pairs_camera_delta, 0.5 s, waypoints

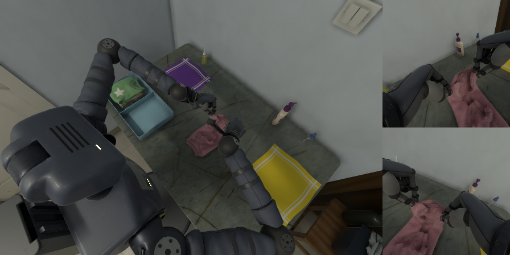R 170 -1 809, -13 8 99, 73 -67 15, 0, tips 17 41 125, 17 54 126, 6 45 63, -10 43 56, -22 42 51. L 105 -75 848, 33 62 71, -83 55 -9, 0, tips 16 -38 125, 16 -53 126, 6 -45 63, -10 -43 56, -22 -42 51. Base. Camera 876, -2 -44 -90

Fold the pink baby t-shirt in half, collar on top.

R: position x=-41 y=+35 z=+2 rotation rx=+0.9 ry=+0.9 rz=-0.9 grip=+1 thumb thumb_x=+0 thumb_y=+22 thumb_z=-9 index index_x=+4 index_y=-22 index_z=-9 middle middle_x=+0 middle_y=+0 middle_z=+0 ring ring_x=+0 ring_y=+0 ring_z=+0 little little_x=+0 little_y=+0 little_z=+1 | L: position x=-40 y=+35 z=+2 rotation rx=+0.5 ry=+1.2 rz=-0.7 thumb thumb_x=+1 thumb_y=-21 thumb_z=-8 index index_x=+5 index_y=+23 index_z=-10 middle middle_x=+0 middle_y=+0 middle_z=+0 ring ring_x=+0 ring_y=+0 ring_z=+0 little little_x=+1 little_y=+1 little_z=+1 | base forward=+0 left=+0 turn_left=+0.0
